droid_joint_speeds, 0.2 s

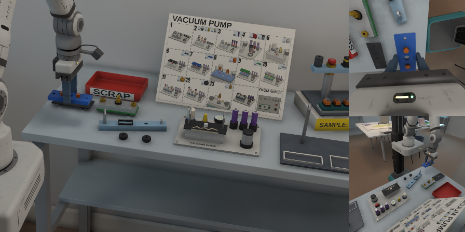R joints 16 23 126 -1 31 -100, 460 -116 102, 0 -1 -100, -100 9 -1, 48. Torso joints 480. Base. Camera -1064 -479 863, 89 3 -46, 7 -99 7

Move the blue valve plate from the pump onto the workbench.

[-0.04, 0.44, 0.06, 0.02, -0.50, 0.02, 0.66, 0.000, 0.000, 0.000, 0.00]
